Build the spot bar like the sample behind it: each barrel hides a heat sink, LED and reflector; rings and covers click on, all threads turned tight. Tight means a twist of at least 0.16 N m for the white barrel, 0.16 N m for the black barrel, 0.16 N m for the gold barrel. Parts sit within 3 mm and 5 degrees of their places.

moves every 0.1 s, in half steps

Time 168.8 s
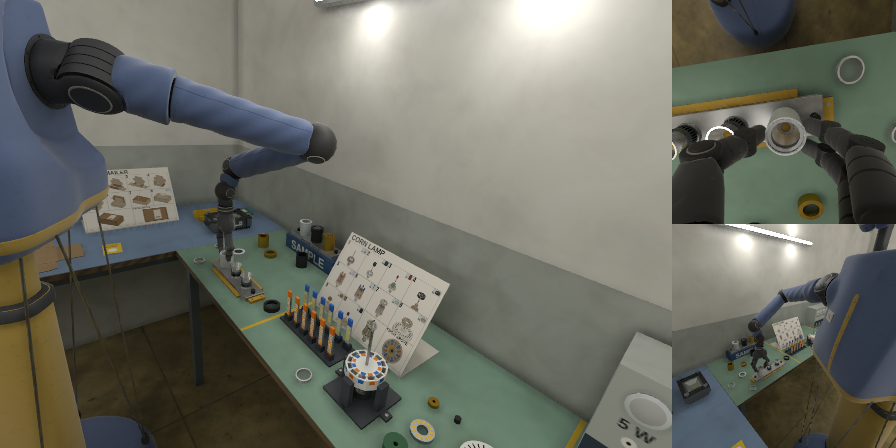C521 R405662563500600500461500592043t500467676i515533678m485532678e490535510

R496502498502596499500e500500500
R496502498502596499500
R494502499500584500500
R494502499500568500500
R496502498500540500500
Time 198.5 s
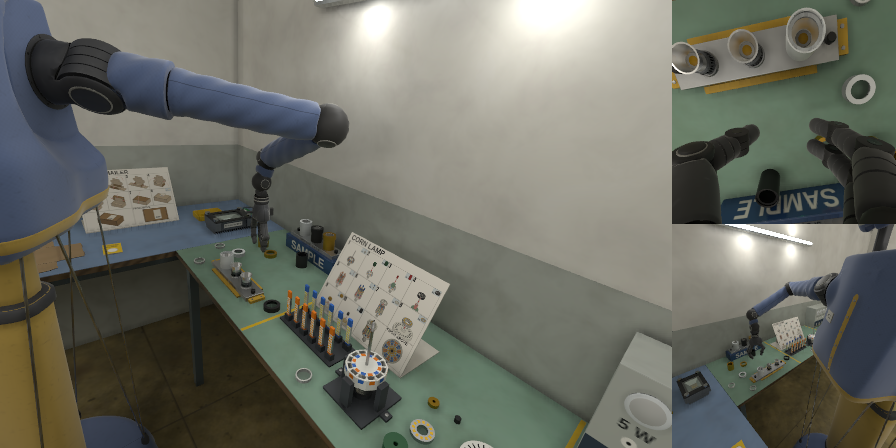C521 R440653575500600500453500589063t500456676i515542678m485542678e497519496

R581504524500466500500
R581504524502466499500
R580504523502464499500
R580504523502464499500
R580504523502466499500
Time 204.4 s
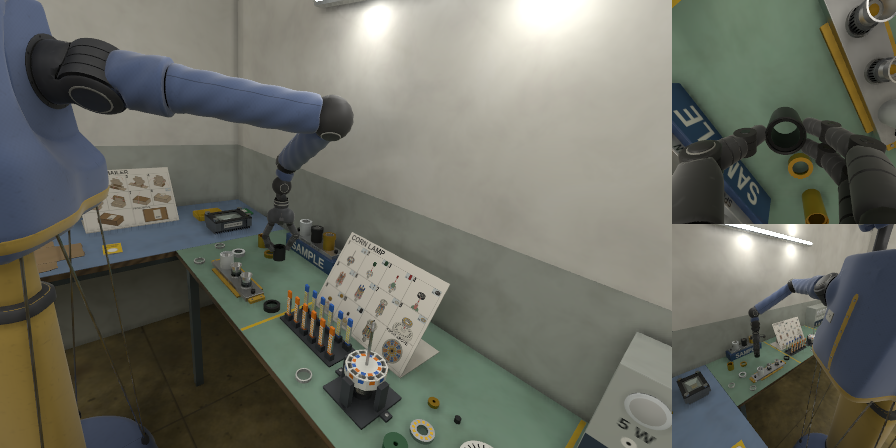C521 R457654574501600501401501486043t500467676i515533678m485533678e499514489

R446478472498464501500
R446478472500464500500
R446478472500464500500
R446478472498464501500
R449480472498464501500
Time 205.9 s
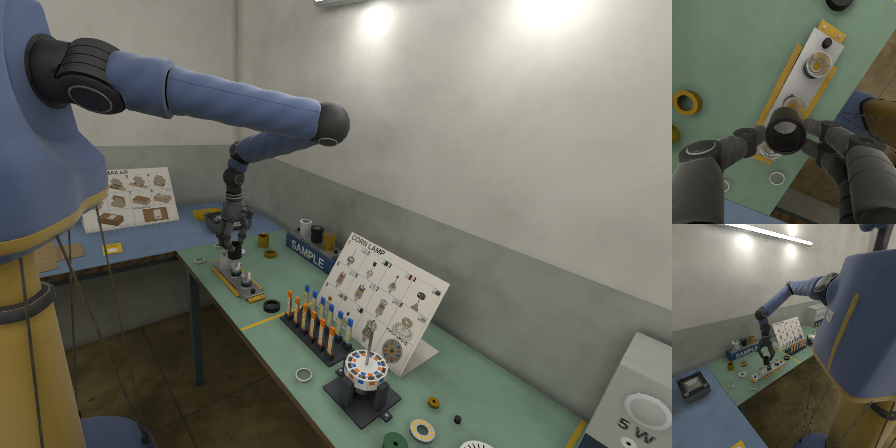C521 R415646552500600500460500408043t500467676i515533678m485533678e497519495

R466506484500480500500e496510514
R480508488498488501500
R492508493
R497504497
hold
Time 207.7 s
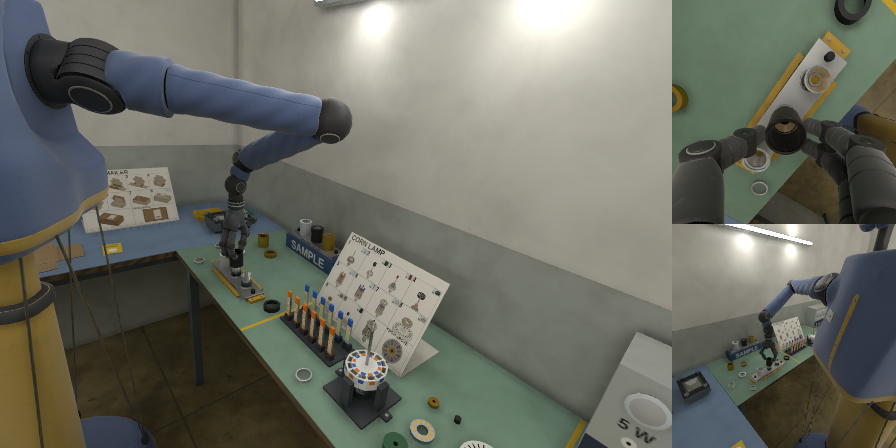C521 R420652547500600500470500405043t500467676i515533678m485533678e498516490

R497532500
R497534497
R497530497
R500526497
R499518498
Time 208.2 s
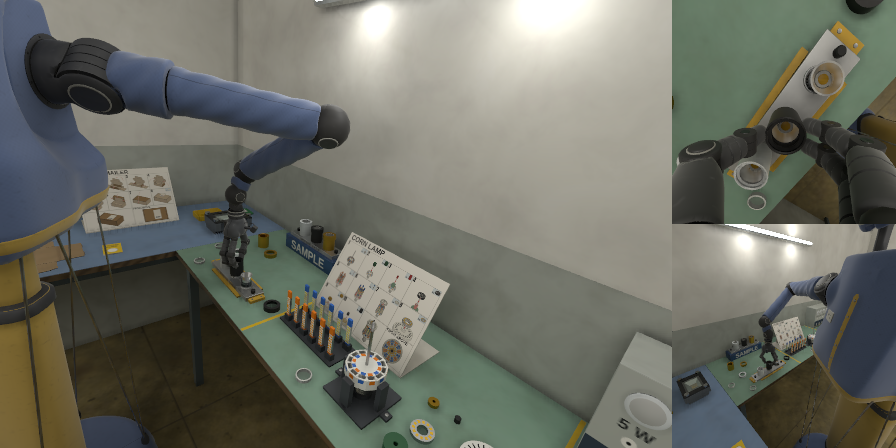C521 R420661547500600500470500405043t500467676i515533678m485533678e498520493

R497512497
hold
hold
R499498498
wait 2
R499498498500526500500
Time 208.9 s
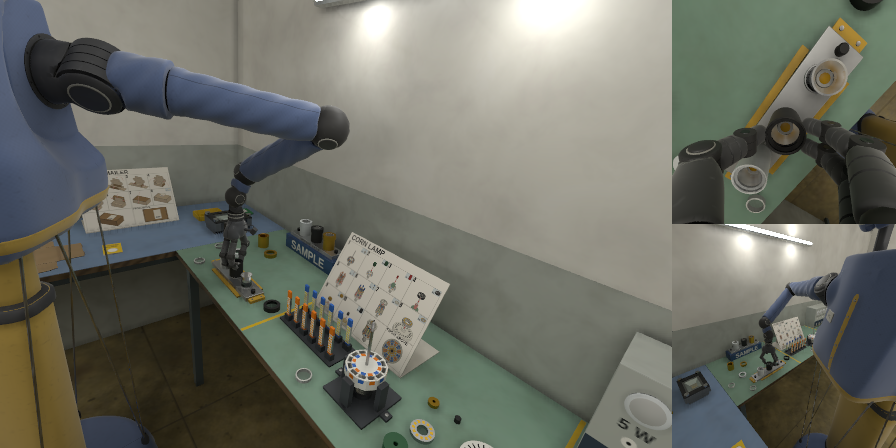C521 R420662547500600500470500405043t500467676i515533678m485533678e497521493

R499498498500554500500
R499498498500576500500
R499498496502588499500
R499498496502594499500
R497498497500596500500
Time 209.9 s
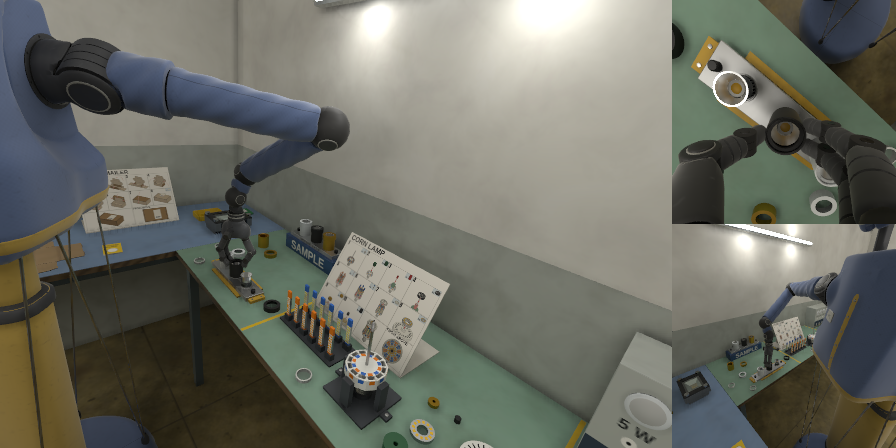C521 R420662546500600500406500533043t500467676i515533678m485533678e497521492

R495500497500596500500e501494504
R495500497500596500500
R496500498501600502500
R494500499501598502500
R494500499500596500500
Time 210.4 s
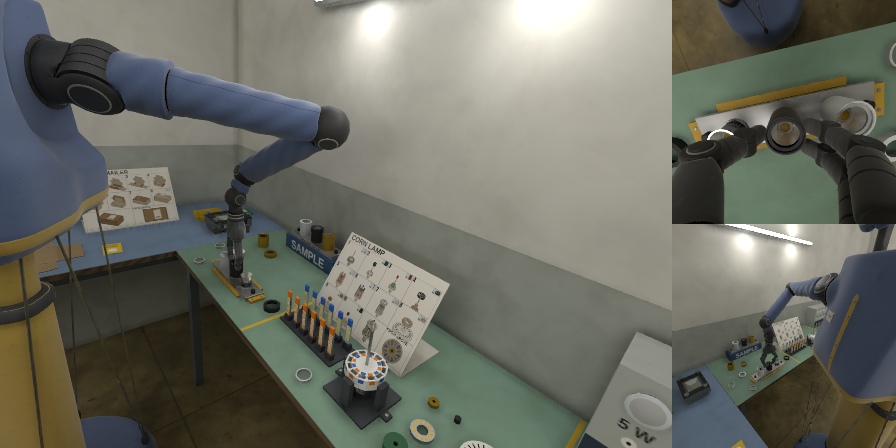C521 R420662546500600500467500594043t500467676i515532677m485532678e497521493

R494500499500596500500
R494502499502594499500
R494502499502582499500
R496500501501566502500
R496500501501538502500
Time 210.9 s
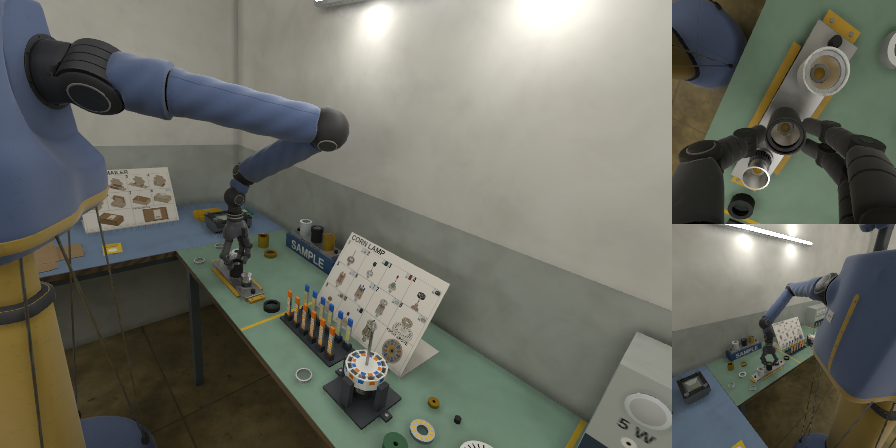C521 R419662546500600500544500590043t500467676i515532677m485533678e497522493

R496502501500514500500
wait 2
Rt500515496i500489498m500488497
Rt500506499i500496499m500495499
Rt500499500i500501500m500501500
Rt500498500i500502500m500502500
Rt500497500i500503500m500503500
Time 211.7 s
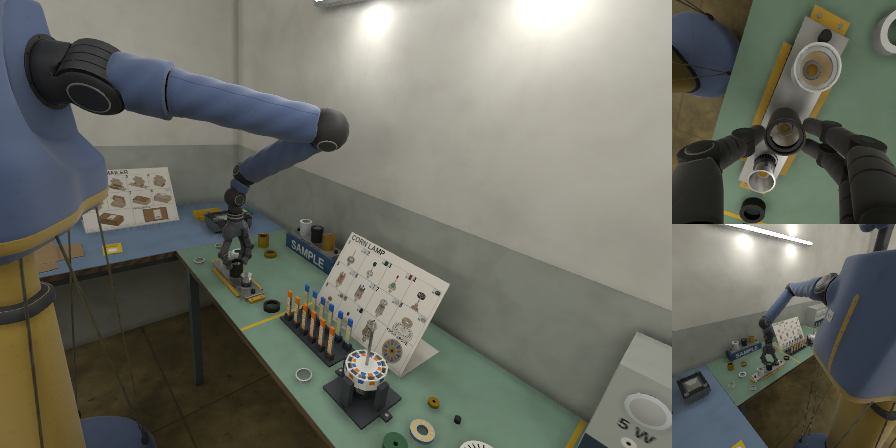C521 R419663546500600499550500587047t500464676i515534678m485534678e497522493

Rt500497500i500504500m500503500
Ri500502500
R499496496i500501500
R499496496502496499500i500501500m500501500
R499494496500478500500t500499500
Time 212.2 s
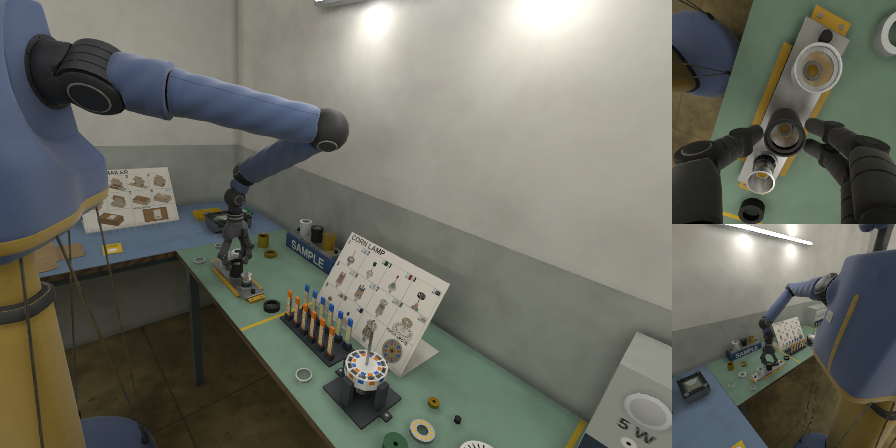C521 R419663546500600500549500587053t500462676i515537678m485537678e497522493

R499492496500454500500m500501500
R500494497500430500500
R500496497500412500500
R500498497500404500500
R499498498500404500500
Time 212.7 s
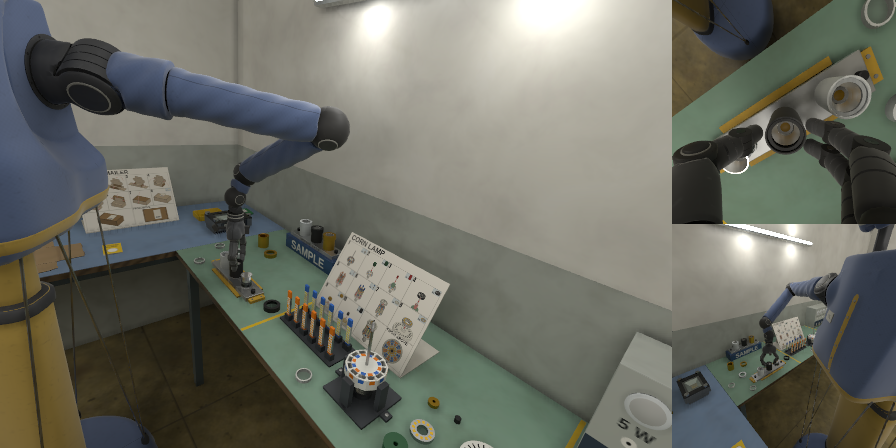C521 R420662546500600500484500599054t500461676i515537678m485538678e498521492

R499496498500404500500
R499496498499404498500
R500496500499404498500
R498498501500402500500e501490502
R499498498500402500500
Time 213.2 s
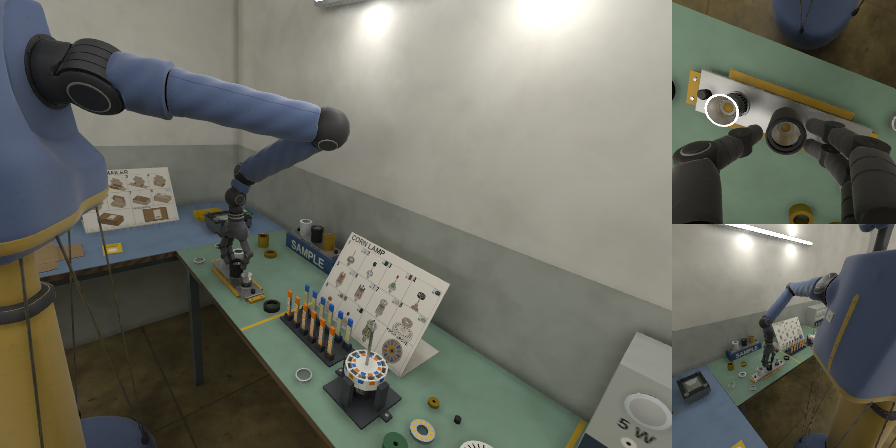C521 R420662546500600500413500549054t500461676i515537678m485538678e498521493

R497496500500402500500
R497498497499404498500
R499498498499404498500
R498498501500402500500
R498496501500404500500
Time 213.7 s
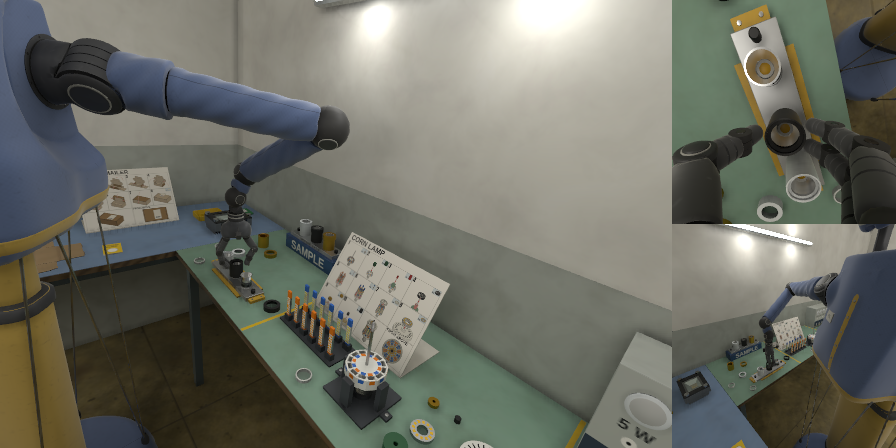C521 R420662547500600500408500460054t500461676i515537678m485538678e498521493

R497496500500404500500
R496498498500404500500
R497498500500404500500
R497498500499404498500
R496498498499402498500
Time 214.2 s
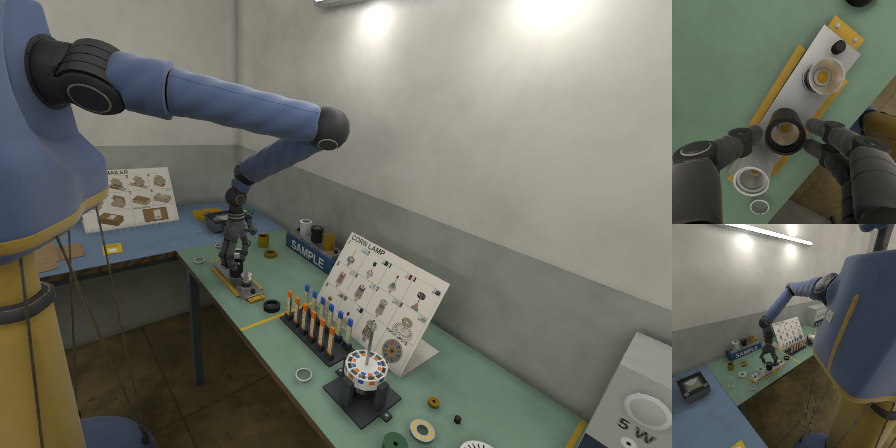C521 R420662547500600500475500403054t500461676i515537678m485538678e497521493

R496498498500402500500
R497496497500404500500
R497496497500404500500
R496496498500404500500e501490502
R496496498500404500500
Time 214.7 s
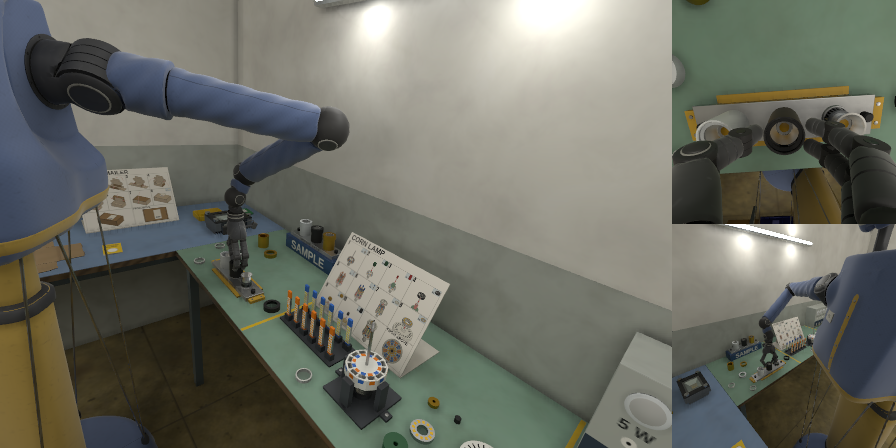C521 R419662547500600500561500421054t500461676i515537678m485538678e497521494

R496496498500404500500
R498498494499404498500
R497498497500412500500
R497498497500426500500
R499496498500450500500t500505500i500496500m500495500
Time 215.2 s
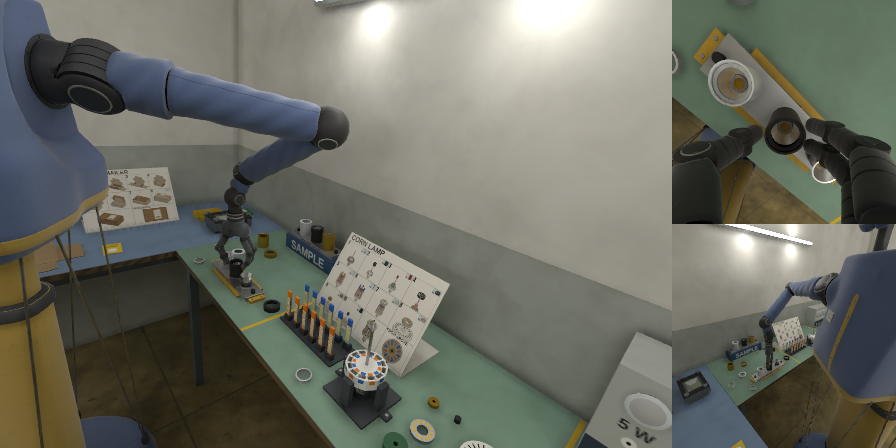C521 R419662546500600500600500492054t500461676i515537678m485538678e497521494

R499496498500478500500
Ri500496500m500495500
Rt500499500i500496500m500495500
Rt500499500i500500501m500500501
Rt500508498i500496499m500495499
R496498498t500517496i500490498m500489497
Rt500523493i500484495m500484495
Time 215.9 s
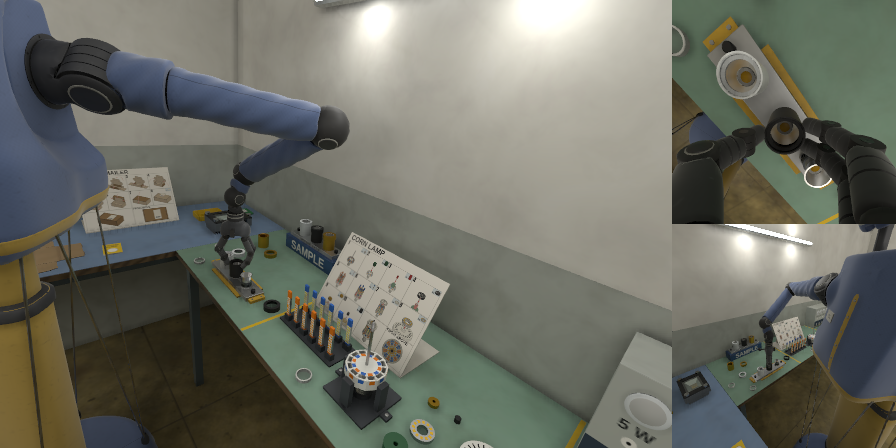C521 R419662547500600500600500501044t500466676i515533678m485532678e497521494

Rt500521494
Rt500521493i500483495m500483495
Ri500483496
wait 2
R499496498500524500500
R499498498500552500500
R499498498500574500500
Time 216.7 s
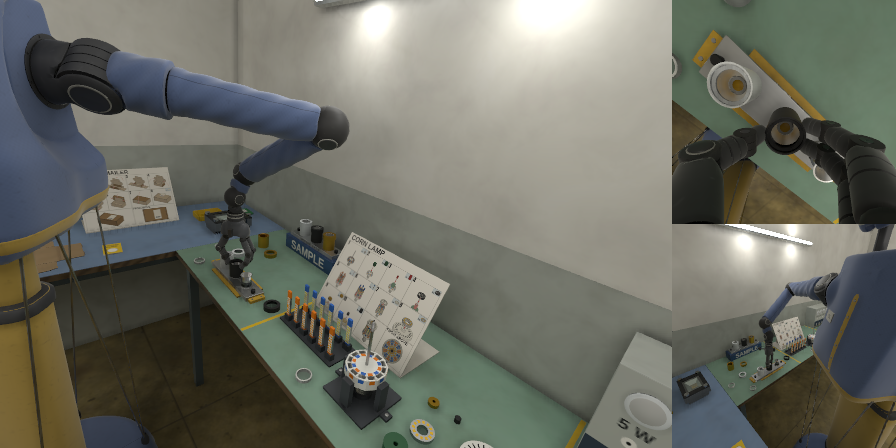C521 R419662547500600500597500476043t500467676i515532678m485532678e497521494

R499498498500588500500
R499498498500596500500
R500498500502596499500
R500498500502596499500
R499498498500596500500
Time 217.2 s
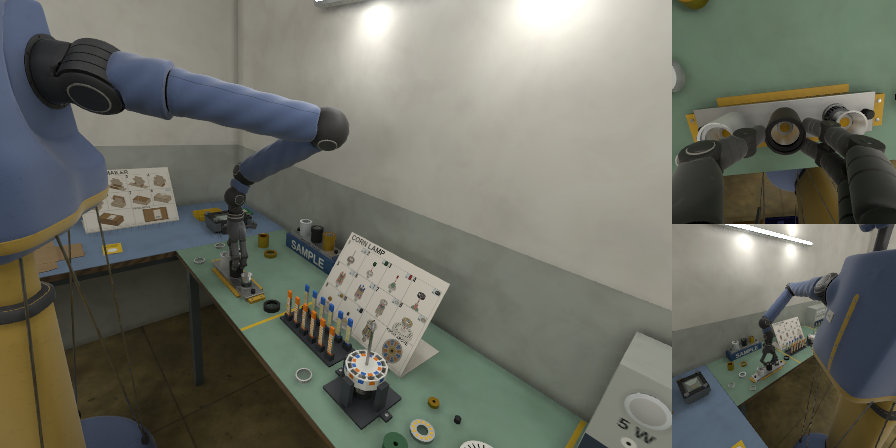C521 R419662547500600500542500409043t500467676i515532678m485532678e497522493

R500498497500598500500
R500498497502598499500
R500498497502596499500
R500498497500596500500e501490502
R500498497500596500500
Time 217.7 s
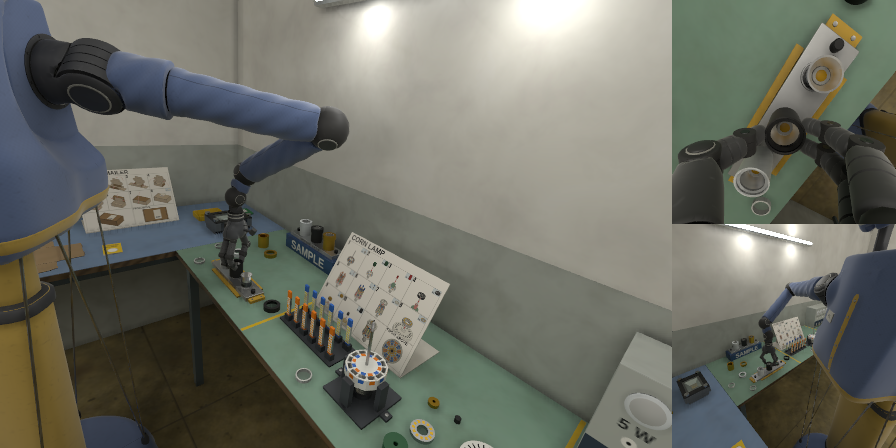C521 R420662547500600500456500410043t500467676i515532678m485532678e497521494

R500498497502600499500
R500498497502598499500
R500498497503596500500
R499500496503598500500
R499500496500598500500
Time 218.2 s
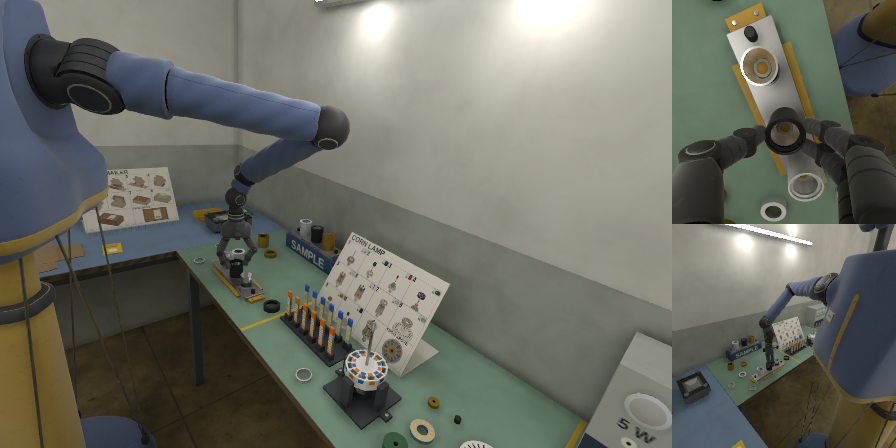C521 R420663547500600500402500481043t500467676i515532678m485532678e497521493

R499500496500596500500
R499500496502596499500
R499500496502596499500
R497500497500596500500
R497500497500596500500
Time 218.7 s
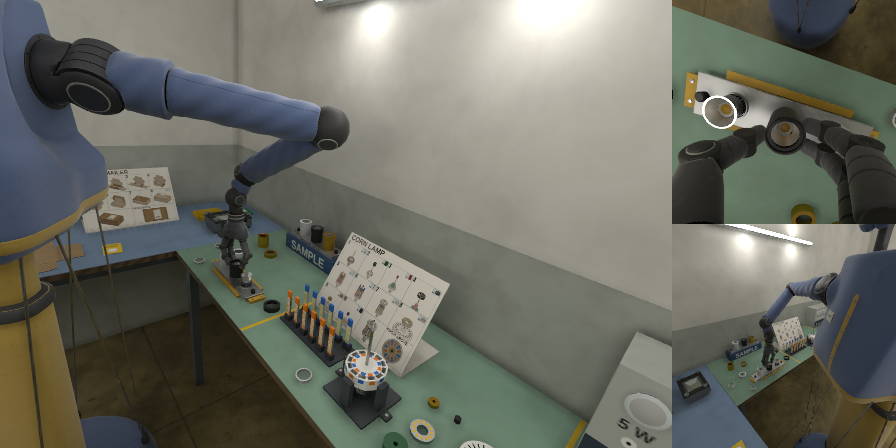C521 R420663546500600500425500566042t500467676i515532678m485532678e498521492

R497500497500596500500
R497500497500596500500
R497500497500596500500
R497500497502598499500
R496500498500598497500
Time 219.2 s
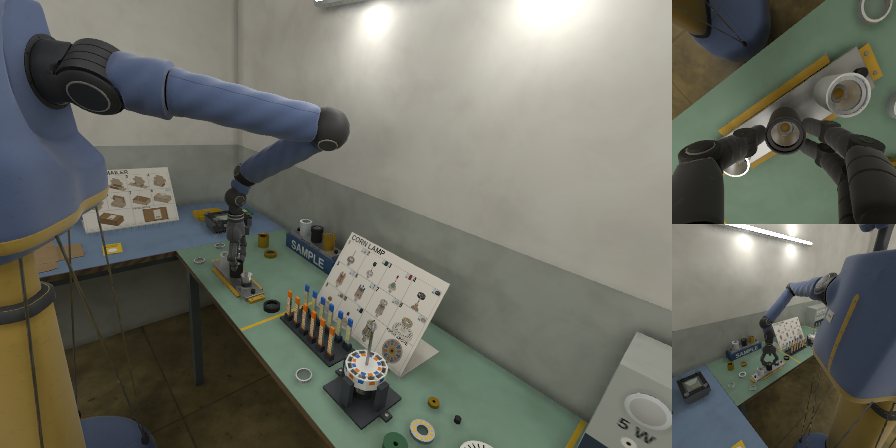C521 R420663546500600501506499600042t500467676i515532678m485532678e498522492

R496500498500586500500e498496507
R496500498500570500500
R497500497500546500500
R497500497500520500500
hold
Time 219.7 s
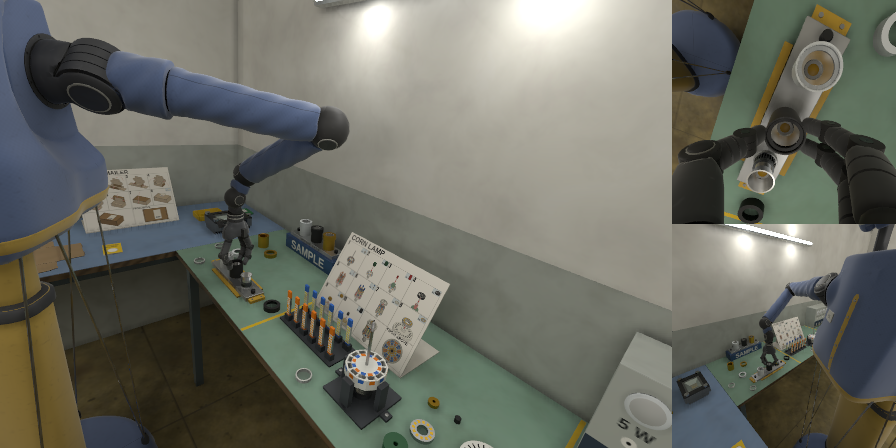C521 R419663546500600500549500587042t500467676i515532678m485532678e497521493

hold
Rt500515496i500488497m500488497
Rt500504499i500496499m500496499
Rt500499500i500501500m500501500
Rt500498500i500502500m500502500
Rt500497500i500503500m500503500
Rt500497500i500503500m500503500
hold
Ri500502500m500502500
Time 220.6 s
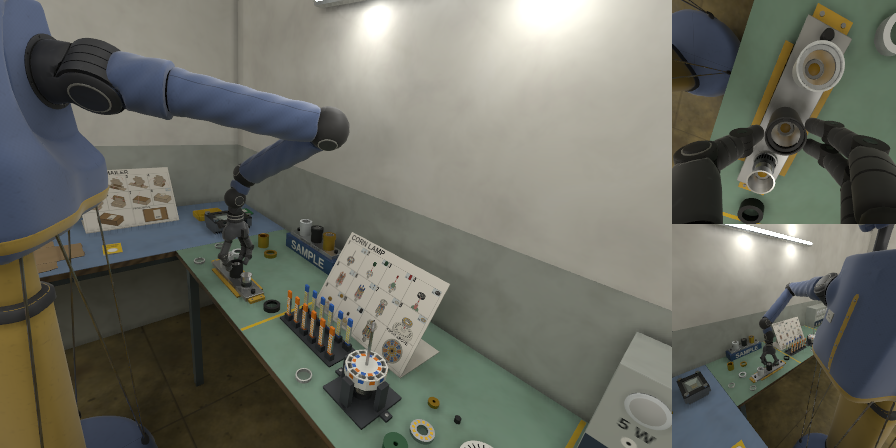C521 R419663546500600500549500587052t500462676i515537678m485536678e497522493

R499496498500494500500t500499500
R499494498500474500500
R499492498500448500500t500499500m500501500
R499494498500426500500
R500496497500410500500
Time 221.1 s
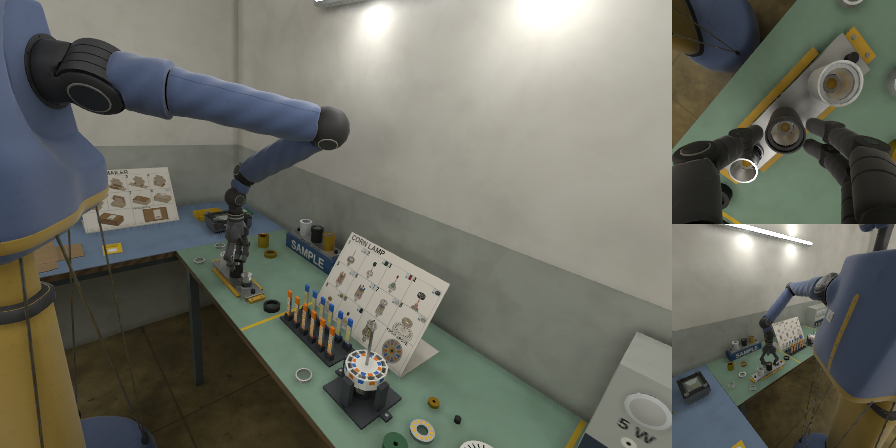C521 R420662546500600500507500600054t500461676i515538678m485538678e497521493

R500498497500404500500
R499498498499404498500
R499496498499404498500
R497496500500404500500
R500496500500404500500
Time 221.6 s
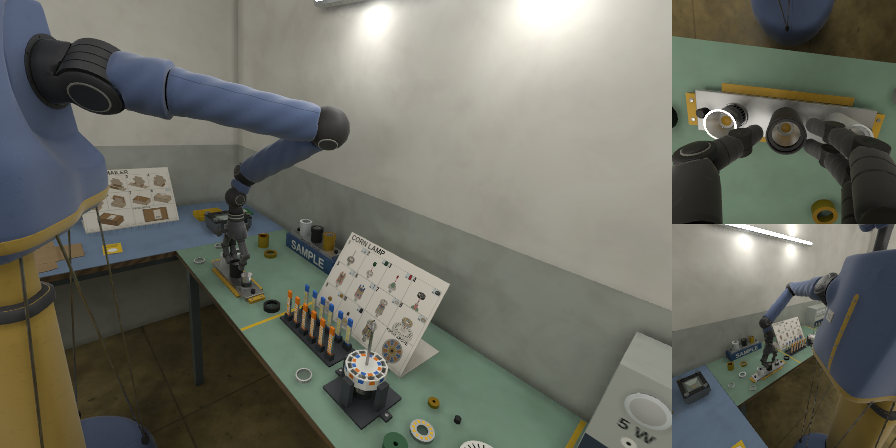C521 R420662546500600500426500567054t500461676i515538678m485538678e498521492

R499498498500404500500
R499498498500404500500
R497498500500404500500
R497498500499404498500
R497498500499404498500
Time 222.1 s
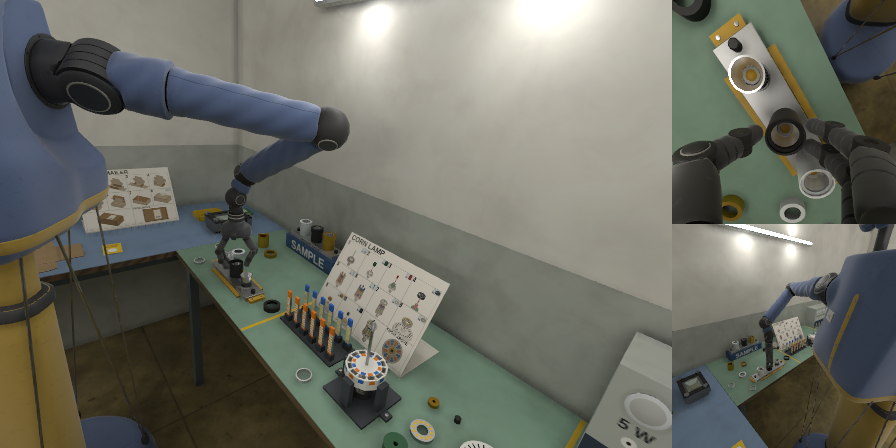C521 R420663546500600500401500483054t500461676i515538678m485538678e497521492

R498496501500404500500
R500496500500404500500
R499496498500404500500e502492499
R496498498500404500500
R496498501500404500500
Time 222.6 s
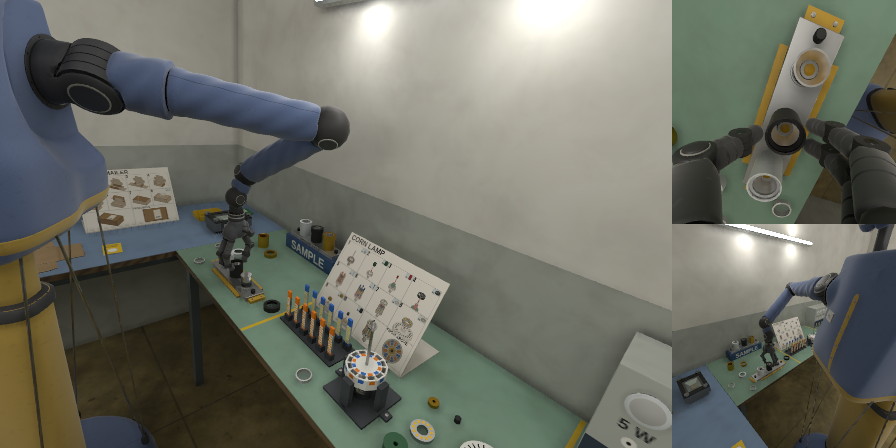C521 R420662547500600500453500412054t500461676i515538678m485538678e497521493

R496498498500404500500
R497496497500404500500
R497496497500404500500
R496498498500404500500
R496498498500404500500
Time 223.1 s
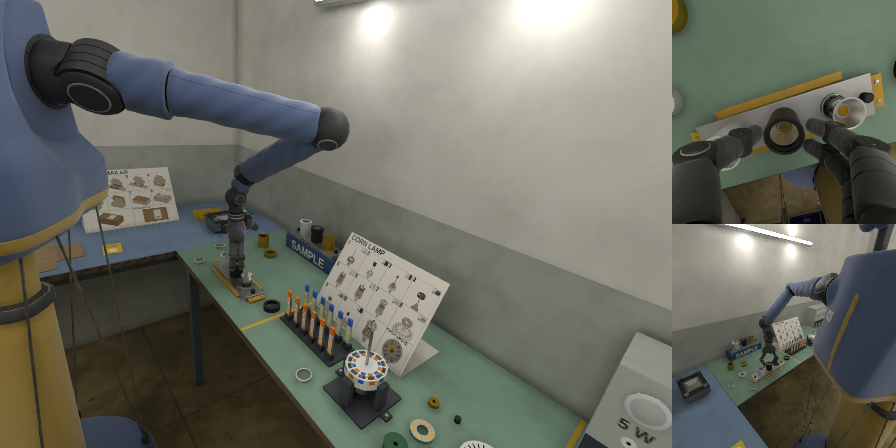C521 R419663547500600500540500408054t500461676i515538678m485538678e497521493

R496496498500404500500
R496496498500404500500e500492503
R497498497500404500500
R499498498500404500500
R499498496500416500500
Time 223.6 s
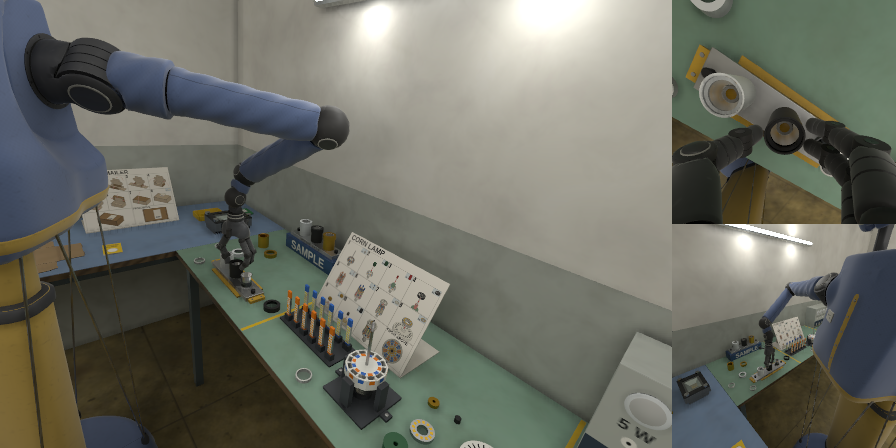C521 R419663547500600500597500474054t500461676i515538678m485538678e497521494

R497496497500432500500i500499500m500499500
R497496497500458500500t500504500i500496500m500495500
R497498497502482499500
Ri500496500m500495500
Rt500499500i500496500m500496500
